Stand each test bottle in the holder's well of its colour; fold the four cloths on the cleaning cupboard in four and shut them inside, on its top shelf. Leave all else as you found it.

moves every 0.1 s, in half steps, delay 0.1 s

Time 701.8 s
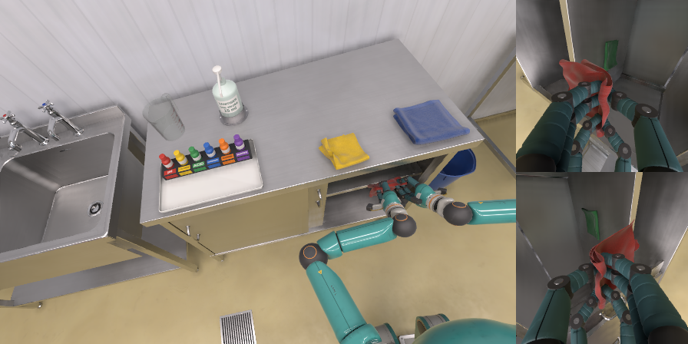C559 R601742360467555577510583444000t500491646i512504647m488503647e695709308 L583742358505555583491417555000t500511646i512494647m488495647e509722290

hold
hold
hold
R502508526502500502500 L500508527
R504516554 L502516555
R506520566502502500500 L502518565
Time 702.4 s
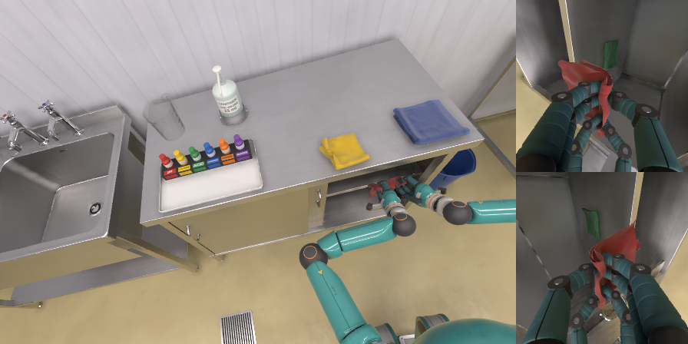C559 R602743362467555577510583445000t500491646i512504647m488503647e695710308 L583743360505555583491417555000t500511646i512494647m488495647e509722290

R504518567 L502516565502500500500
R504516567502500502500 L500516566
R504514567502500502500 L498516566502500500500
R504514567 L498514566504500499500e525494511
R502512567504500499500 L496512566
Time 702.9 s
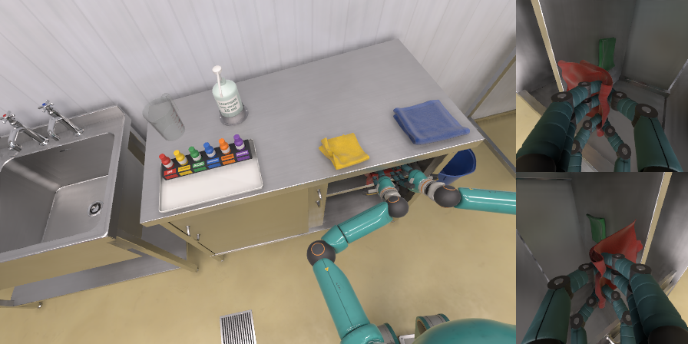C559 R603748380467553578509584446000t500491646i512504647m488503647e692712309 L585748377505554584491417555000t500511646i512494647m488495647e516723292

R501512567504500501500 L497510568504498499500
R501512569504500501500 L497510568
R501512569504502501500 L494512567504500501500
R499512568 L492512567
R494516567502500500500 L488516566
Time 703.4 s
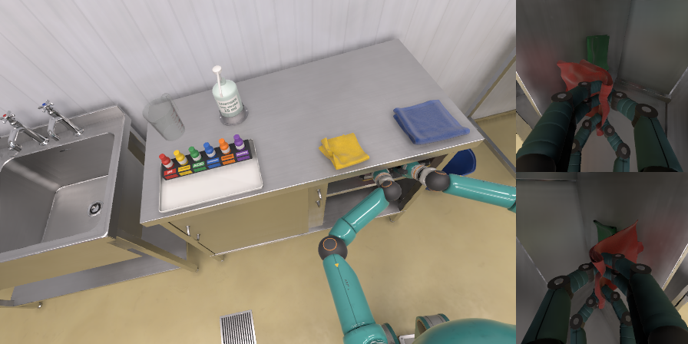C559 R603751398467551579509586449000t500491646i512504647m488503647e685714312 L585751395505552585491415552000t500511647i512494647m488495647e526722295

R491516561502500500500 L485518561e545482510
R494510536 L488510538e528484508
R499502515 L493502516e510492500
Le502498500
hold
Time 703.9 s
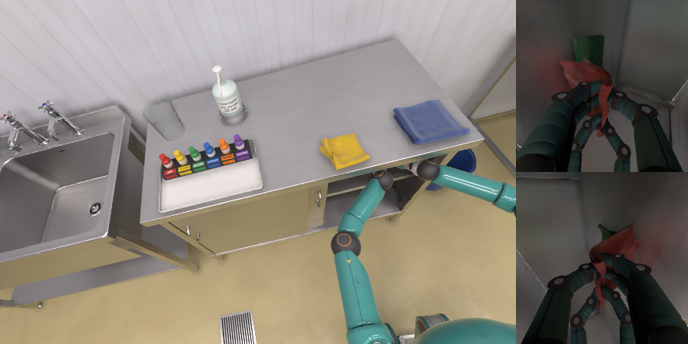C559 R602755410467550580509586450000t500491646i512504647m488503647e677715315 L584755407505551586491415551000t500511647i512494647m488495647e536719297

L494500501
R500500500 L494500499
R501508496 L495506495
R502518491498502500500 L496516491
R504522489496502499500 L497520488500498498500
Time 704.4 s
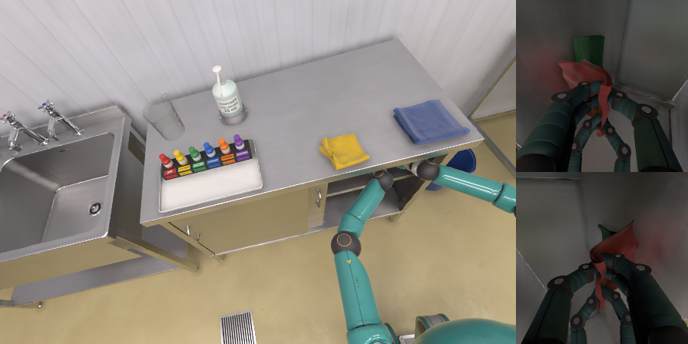C559 R601755410467550580509586450000t500491646i512504647m488503647e677716314 L584755407505551586491415551000t500511647i512494647m488495647e535719297

R503520487496500499500 L495520487498498498500
R505520485496500499500 L497518486
R505522485496500499500 L497520486496500499500
R505520487496502499500 L497520484
R505520487496502499500 L499520484496498499500
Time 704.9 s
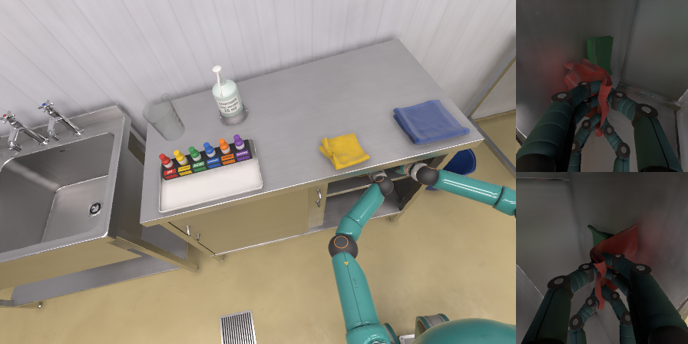C559 R602761406467553578510584447000t500491646i512504647m488503647e678718314 L584761403505553585491416553000t500511647i512494647m488495647e533722296

R507518484494500499500 L499520484494498499500
R507518484494500499500 L500518484493500497500
R504518483496502499500 L499518484493500497500
R504518483494502499500 L498518482
R506516482494500499500 L500516482496498499500
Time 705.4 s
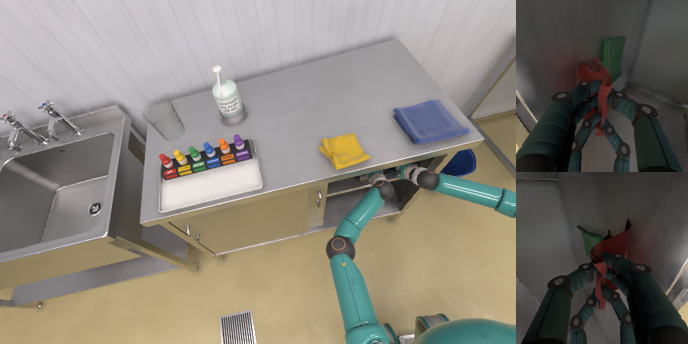C559 R603766402468556576510582443000t500491646i512504647m488503647e680720313 L585766399506557582490418557000t500511646i512494647m488495647e531725295

R506516480494500499500 L500516482494498499500
R506518480494502499500 L500516482494500499500
R504516481493502497500 L498514482494500499500
R506514480493500497500 L500514480493498497500
R506512480494500499500 L500512480493498497500
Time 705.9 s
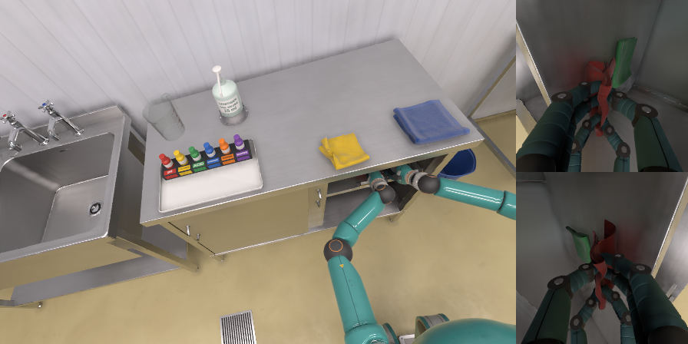C559 R604771396468561573510578439000t500491646i512504647m488503647e682720312 L586770393506560580490421561000t500511646i512494647m488495647e529727294

R505512478494500499500 L502512479491500498500
R505510478493500497500 L499512478491500498500
R507510478491500498500 L501510477494500499500
R505510478 L500508480494498499500t500470483
R505506487496502499500 L499504486
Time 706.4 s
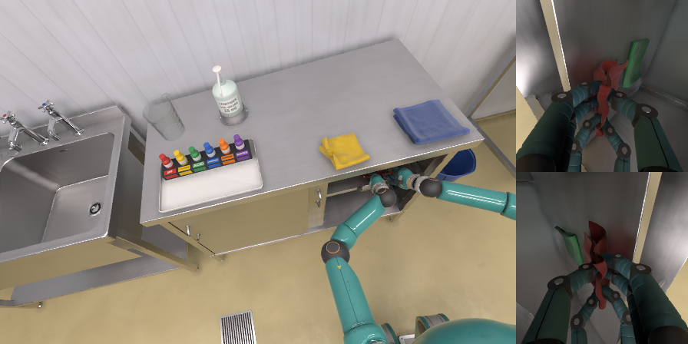C559 R605774391468565569511574434000t500491646i512504647m488503647e685720311 L587774387507565576489425565000t500511646i512494647m488495647e527729293

hold
R502500500
L496500501
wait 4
R504496499500500500500t500525485i500481489m500480489 L498494498498500498500t500473485i500519490m500520489
R506492499t500512492i500493494m500493494 L499490496498502498500t500486492i500507495m500508495
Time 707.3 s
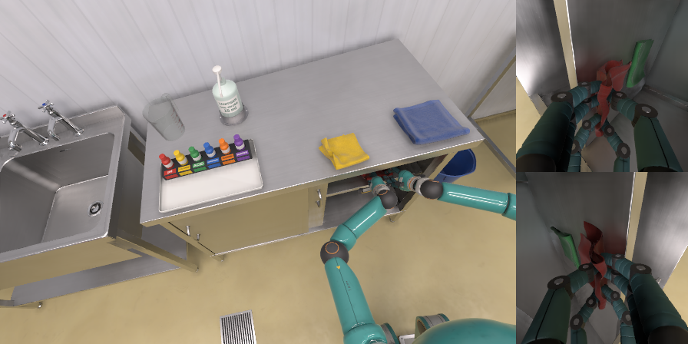C559 R605775389469567568511573433000t500491646i512504647m488503647e685720310 L587775386507566575488426567000t500511646i512494647m488495647e527729293

Rt500495498i500509499m500510499 Lt500503497i500492498m500492498
Rt500488500i500516500m500517500 Lt500510499i500486499m500485499
Rt500486501i500517501m500518501 Lt500512500i500485500m500484499
Ri500511501m500512501 Lm500489501
R498498498t500496500i500504500m500504500 Lt500504501i500496501m500496501
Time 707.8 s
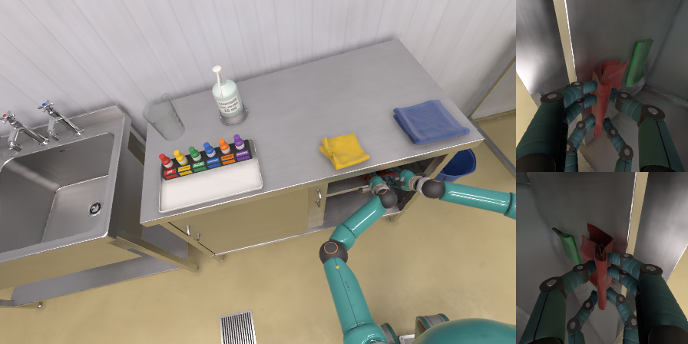C559 R606774389469567568511573433018t500482645i512517646m488517647e686719310 L587773385508567574488427567018t500518645i512483646m488483646e526729293

hold
Rt500501500 Lt500499500m500501500
Lt500499500i500501500
hold
R501500496 L501500496
R502500483 L503500485e492496500
R504500472498500498500 L507500474498500500500
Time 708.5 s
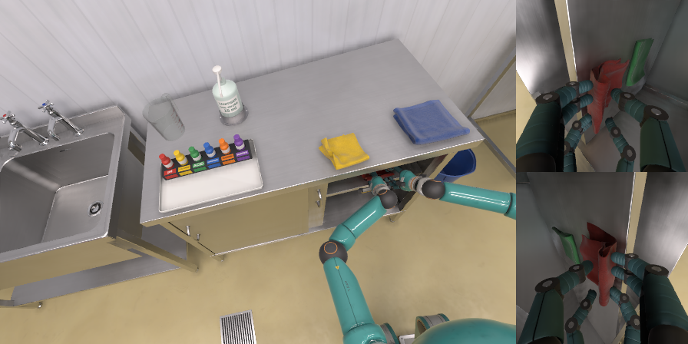C559 R606774388469567568511573433025t500478645i512521646m488521647e686719310 L587773384508567574488427567025t500522646i512479647m488479647e525729293

R506500470 L506498470
R506500472 L506500472
R503500477 L505500476498498500500
R502498481498498498500 L504500481
R504496483496498499500 L504496483498500500500
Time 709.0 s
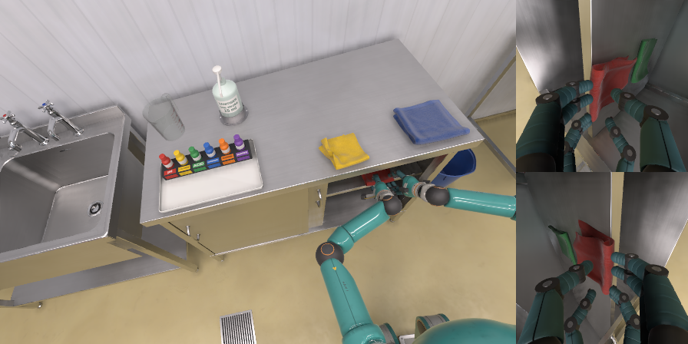C559 R607774380469568567512572432025t500478645i512521646m488521647e690719308 L589773377507568573488428568025t500521646i512479647m488479647e523729292

R503490485496500499500 L503488485496500501500
R501480487496500499500 L502478489496500499500
R501472494496500499500 L503474493496500499500
R500472498496500499500 L502474498496500499500
R499476504496500499500 L501476504496500499500
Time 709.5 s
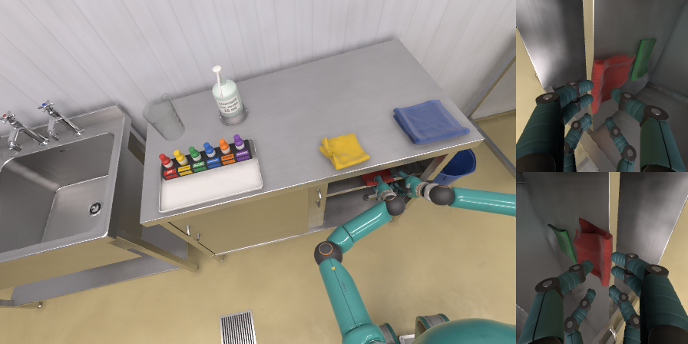C559 R607769377470571564513570429025t500478645i512521646m488521647e692716308 L589768374507570571488430571025t500521646i512479647m488479647e521727292

R498478511496500501500 L498478511496500499500
R497478515496500501500 L497478515
R496480521 L496478521498500500500
R495482522498500498500 L496482521498500500500
R497490513 L497490513498500500500
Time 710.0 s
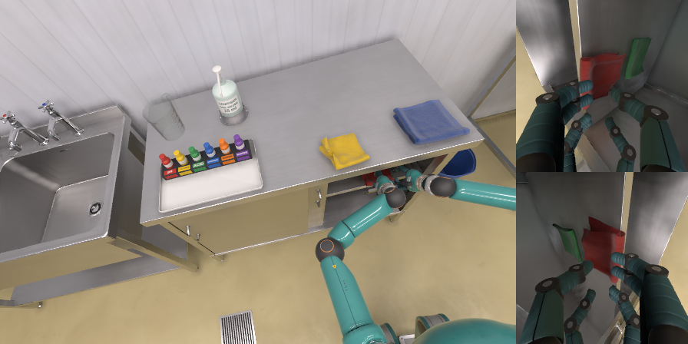C559 R607763381470573562513567427025t500478645i512521646m488521647e690712310 L588762378507572569487432573025t500521646i512479647m488479647e523723294

hold
hold
hold
hold
R493508516502510498500t500505500i500494500m500495500 L482496485502500500500
R488516531503522493500i500490500 L463490469504500501500
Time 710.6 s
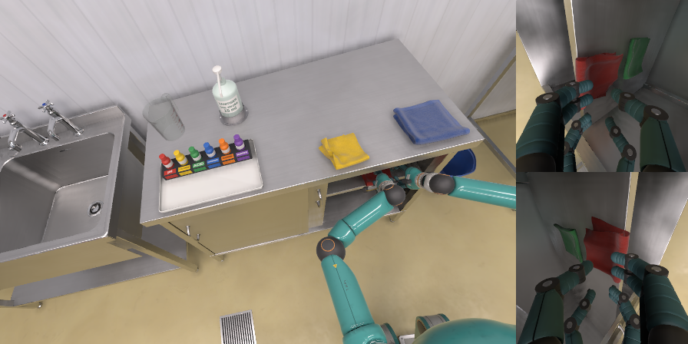C559 R607762382471573562513567427025t500479645i512521646m488521647e689711311 L588762378508573568487433573025t500521646i512479647m488479647e523722294

R482520539504526491500t500505500i500495500m500495500 L455488463505498503500
R482518541504526491500t500505500i500495500m500495500 L459486462505498503500
R483518543500526492500t500505500i500497500m500495500 L463484461505498503500e449492485
R481518545498526492500t500502499i500497499m500498499e420500518 L465482461505498503500
R482516547496526493500t500508496i500492497m500493497e415500513 L469478460505498503500
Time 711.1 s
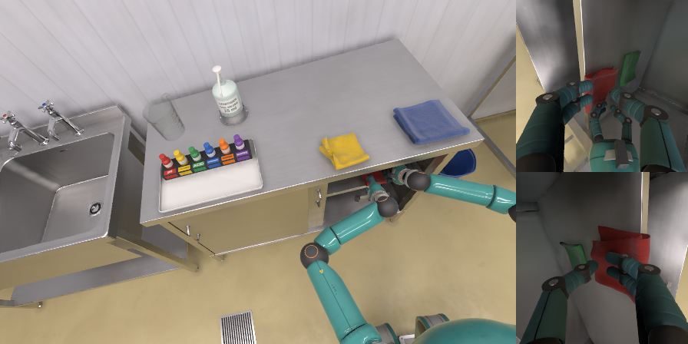C559 R603768393492574567501567426009t500487645i512512647m488513647e673715316 L577758368505569572488429569025t500521646i512479647m488479647e509722290

R482512547497526495500t500502499i500498499m500498499e410504508 L473476459505498503500
R480516547495526495500t500506498i500496499m500495499 L475474460505498503500
R480514547495524495500t500508497i500494498m500493498 L475474462503498503500
R486510530497516497500 L484484475
Rt500495503i500504502m500503502 L495494489
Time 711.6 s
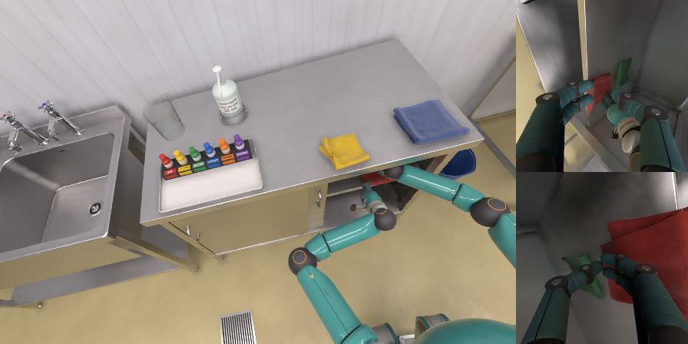C559 R598772406511577563487564424000t500495642i512505644m488506644e647716317 L569751358502566575489426566025t500521646i512479647m488479647e499720286

R503500503
hold
Ri500503501
hold
R500502500t500499500
R500510500
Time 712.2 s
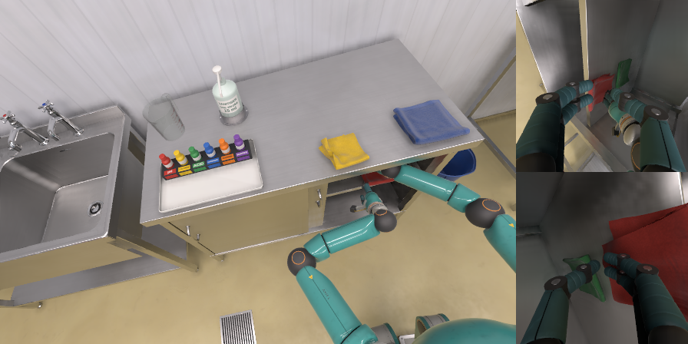C559 R598772407512576563486564425005t500489645i512511647m488510647e643716317 L569751358502567575489426566025t500521646i512479647m488479647e499719286

R500516500
R500516500
R500516500
R500518500
R500516500
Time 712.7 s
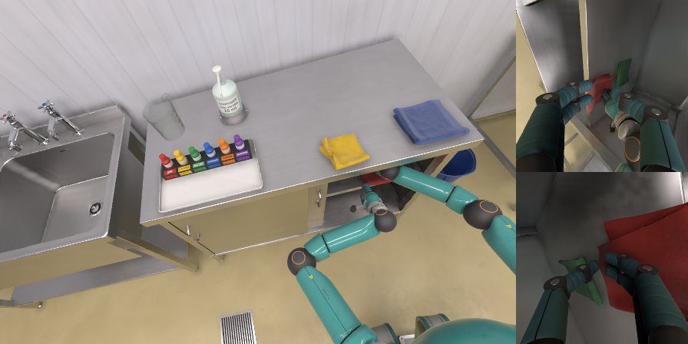C559 R598776407512576563486565425005t500488645i512511647m488510647e642717316 L569751358502567575489426566025t500521646i512479647m488479647e499719286

hold
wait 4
R500500500
R500502500
hold
R500504500
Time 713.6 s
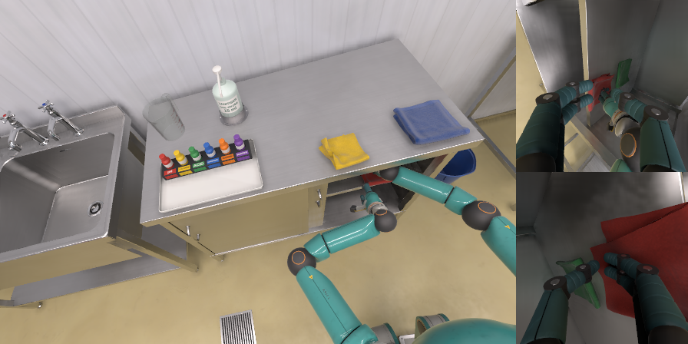C559 R598777407512576563486565425005t500488645i512511647m488510647e641718316 L569751358502567575489426566025t500521646i512479647m488479647e499719286

R500504500
R500504500
R500504500
Rm500501500
R502504500
R511504504
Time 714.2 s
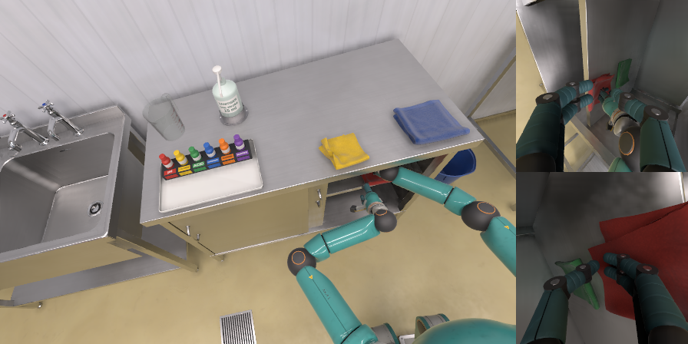C559 R598778407512576563486565425005t500488645i512510646m488510646e641719316 L569751358502567575489426566025t500521646i512479647m488479647e499719286

R521504510i500502501
R525502513i500503501m500502501
R525504511
R523504511m500503501
R523504511i500504501
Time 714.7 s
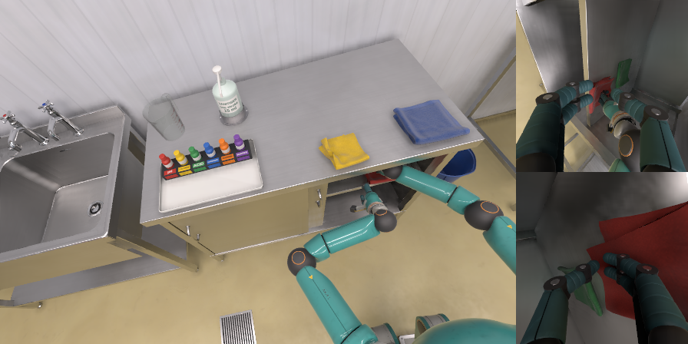C559 R602778409512576563486565425005t500488645i512510646m488510646e644719316 L569751358502567575489426566025t500521646i512479647m488479647e499719286

R525504511
R527504510
R525504511
R525504513
R525504513i500504502
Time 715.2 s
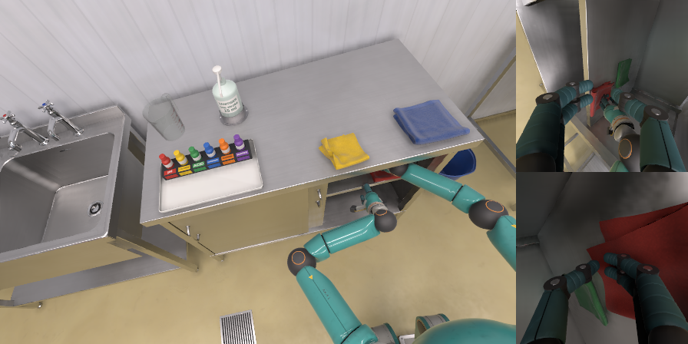C559 R608778411511576563486564425005t500488645i512510646m488511646e647719317 L569751357502567575489426566025t500521646i512479647m488479647e499719286

R525504511
R525504511m500503501
R525506511
R525504511
R527504510
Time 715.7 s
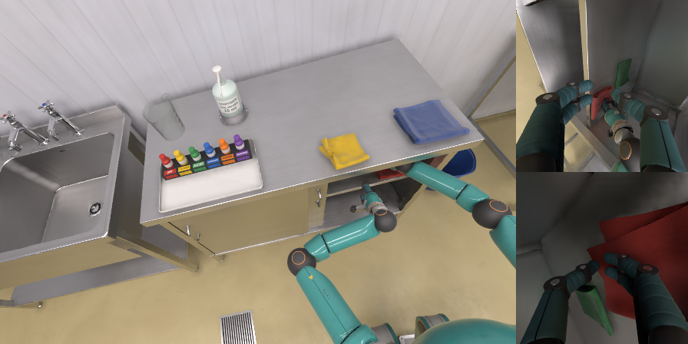C559 R615778414511576563486564425006t500488645i512511647m488511647e650719317 L569751357502567575489426566025t500521646i512479647m488479647e499719286

R527504512
R523504511
R514504507
hold
Rm500502500
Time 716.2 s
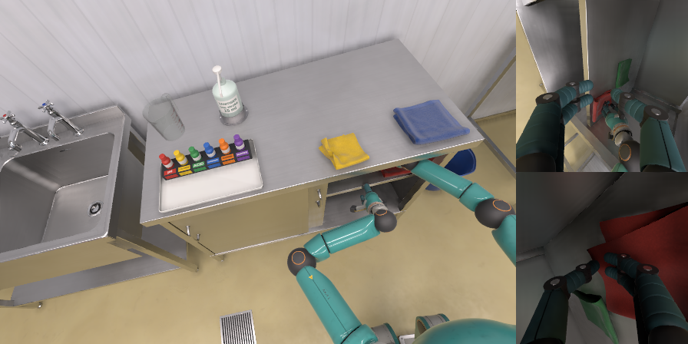C559 R620778416511576563486564425006t500488645i512511647m488511647e652719317 L569751357502567575489426566025t500521646i512479647m488479647e499719286

hold
R500496500t500495500i500509500m500507500
R499478496504498499500t500490500i500515500m500513500
R498460490508496498500i500516500m500513500
R497458484508496498500i500507500m500505500
R493464477506494501500t500498500i500499500m500499500
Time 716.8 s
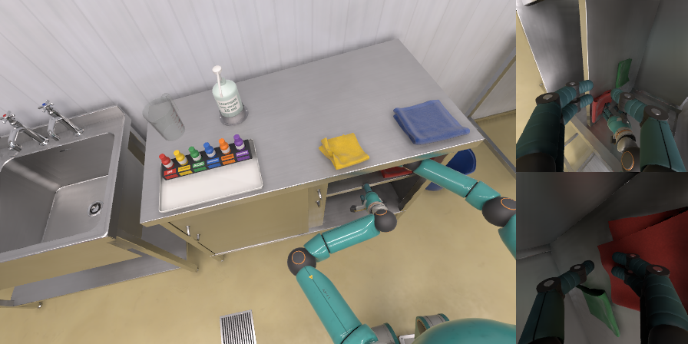C559 R620772415511574566488567427027t500479645i512524647m488523646e656717317 L569751358502567575489426566025t500521646i512479647m488479647e499719286

R489472468504490501500i500496500
R486476456504490499500i500496500
R482478447504492499500
R480482439504492499500
R477488431504490499500
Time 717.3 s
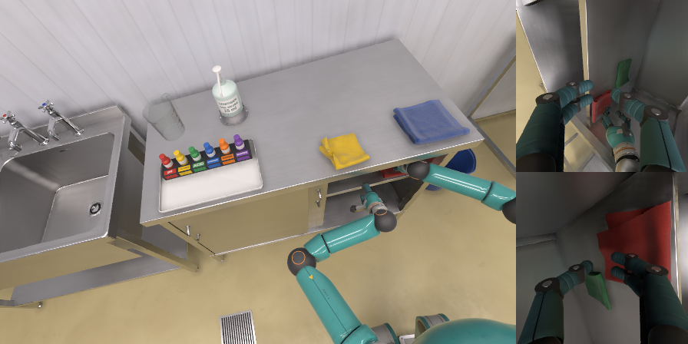C559 R616765404506571570494571429025t500478645i512521647m488521646e669715317 L569751358502567575489426566025t500521646i512479647m488479647e499719286

R477494431502492500500
R485498458502496500500
hold
R500502500
hold
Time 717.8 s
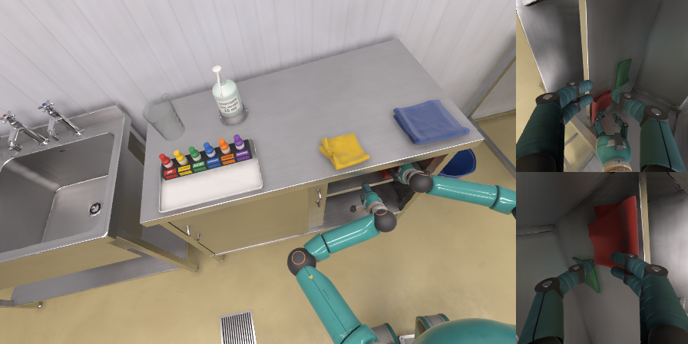C559 R612763393503569572497572431025t500478645i512521647m488520646e675715315 L569751358502567575489426566025t500521646i512479647m488479647e499719286

R500500500
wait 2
R510488463502494502500t500495500i500505500m500505500 L512486487502500502500t500505500i500495500m500495500
R518476424505490503500t500488500i500512500m500513500 L523474474t500513500i500488500m500488500
R524470413505488503500i500512500m500512500e571478478 L528466469m500488500
R523466419504488501500t500492500 L527466472502498500500
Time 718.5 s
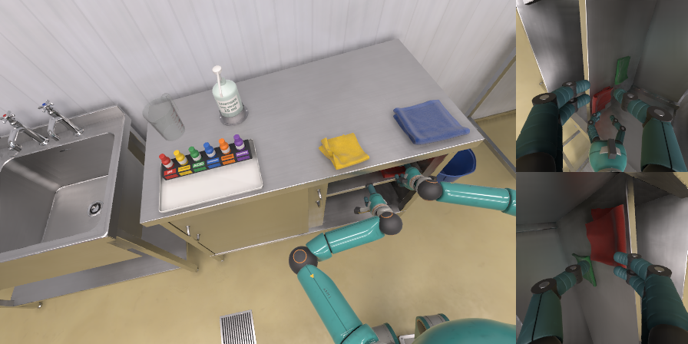C559 R614760382498568574500574432039t500471645i512527647m488528647e682714313 L572747354501566575489425566039t500529646i512473647m488473647e500719287

R524462425504490501500 L529464473
R525458429505490503500t500496500i500504500m500503500 L531462473t500503500i500496500m500497500
R529454436502490502500t500492500i500508500m500508500 L533456474t500508500i500492500m500492500
R528448443500490502500 L533456474t500507500e533470521
R529440446498490502500 L536452478498498502500e536448525
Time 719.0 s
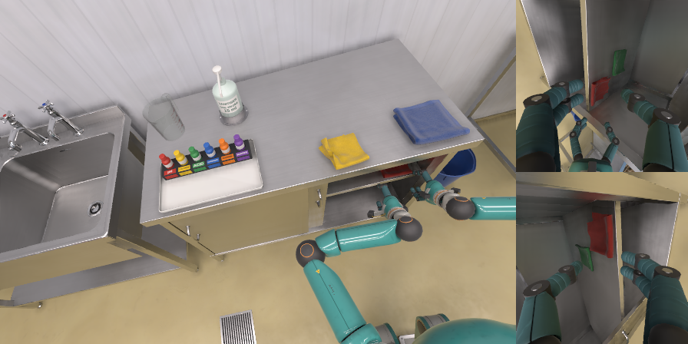C559 R621748363490565576505576436058t500462645i512537647m488537647e698706306 L580736346501565576489425565058t500538646i512463647m488463647e506715291

R532434450497490503500 L541450481e536428525
R532428452497490503500 L543446482498500500500e537424520
R531424454496490501500 L544444484496500499500e540428516
R527422463496492501500 L541442489e541430511
R523418472497492503500t500496500i500504500m500504500 L539440493496498501500t500504500i500496500m500496500e543438509
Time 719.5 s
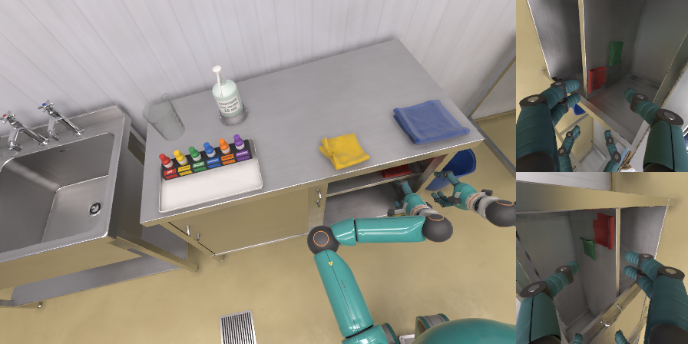C559 R629729350482566573510575435065t500459645i512540647m488540646e712693295 L591722341500567575489426566064t500541646i512460647m488460647e516698296

R519416484496494501500t500490500i500510500m500510500 L538438498t500510500i500489500m500490500e540432504
R517412494496496501500 L539430502498500500500i500490500e543428499
R519406504496498501500 L538424506498500500500
R523404511496498499500 L539420510496500499500
R524410515496498499500 L538424516496498499500
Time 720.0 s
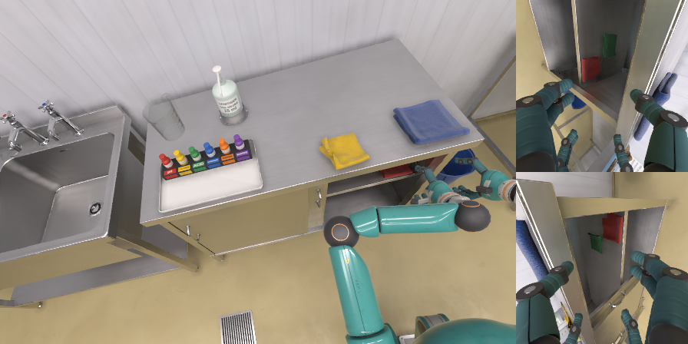C559 R634705347478568570511573432083t500449645i512550647m488549647e717682287 L602703341499568573489428568083t500551646i512450647m488451647e528680297

R523420522496500501500t500497500i500503500m500503500 L538432522t500504500i500497500m500496500
R519438533494500499500t500494500i500506500m500506500 L532446536496500501500t500506500i500494500m500494500
R512456546491500498500t500495500 L523458550494500499500i500495500
R499470570491500498500e462496541 L512468573491500498500
R489480582491500498500e450496550 L504478585491500498500
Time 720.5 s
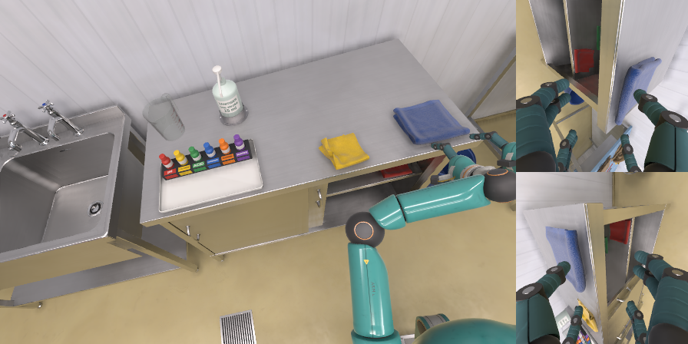C559 R639688356478573565513568428094t500444646i512555647m488555647e714678290 L610688351498572569488431572094t500556646i512445647m488445647e541670295

R490490557e463498535 L498488558
R496498521498502500500 L498496521
hold
hold
L498502502
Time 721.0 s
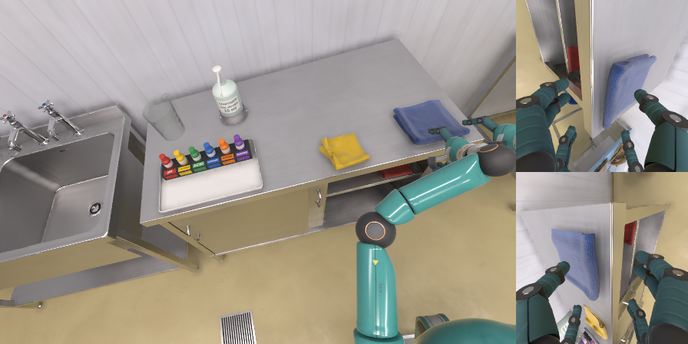C559 R637686366478575562513565425095t500444646i512555647m488555647e707678297 L611685361498575567487434574095t500557646i512445647m488445647e547669294

hold
hold
hold
R497506513 L499508515498500498500
R494514528502500500500 L496516529
R494522530 L497522531
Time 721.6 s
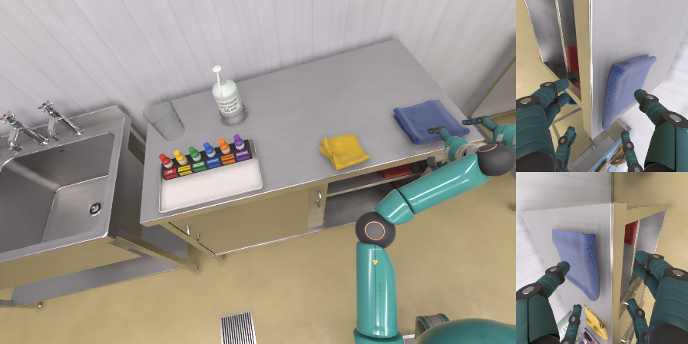C559 R637686367478575562512565425095t500444645i512555647m488555647e706678297 L610686362499575566487434574095t500557646i512445647m488445647e547669295

R495524522 L499524523500502500500
R496524511 L501526512
R499528504 L499528506
R500532502 L500532502
R500532500 L500532500
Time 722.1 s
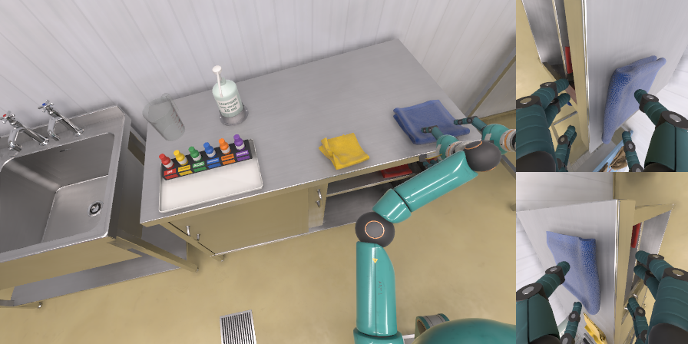C559 R636693372478575563513566426095t500444645i512555647m488555647e706681299 L610693367499575566487435575095t500557646i512445647m488445647e548673296

R500520500 L500520500
hold
hold
hold
R500502500 L500502498
R500504498 L500504498
